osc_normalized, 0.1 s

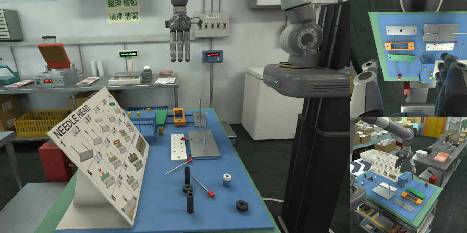R 523 -150 359, 0 0 -100, 0 100 0, 152, tips 0 -92 176, 30 90 178, 0 90 178, -30 90 178. Base. Camera 498 925 458, 5 -93 -35, -100 -4 -3

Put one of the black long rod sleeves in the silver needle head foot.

[0.000, 0.000, 0.000, 0.000, 0.000, 0.000, -1.00, 0.000, 0.000, 0.000, 0.000, 0.000, 0.000, 0.000, 0.000, 0.000, 0.000, 0.000, 0.000, -0.003, 0.000, 0.021]
